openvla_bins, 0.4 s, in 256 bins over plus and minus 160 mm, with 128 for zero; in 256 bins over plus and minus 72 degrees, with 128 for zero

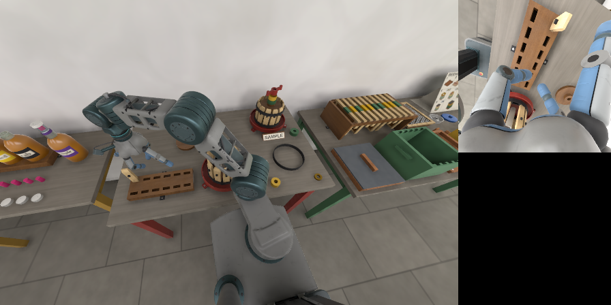R -361 36 654, 1 59 81, 21 -79 57, 23, tips 0 -21 158, 124 0 138, 0 21 157, -124 0 138. Base. Head -12 54. Camera 760, 0 -59 -81

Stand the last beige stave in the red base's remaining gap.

54 143 140 127 111 104 37 128 128 128 128 128 128 128 128 128 128 128 128 128 128 128 128 128
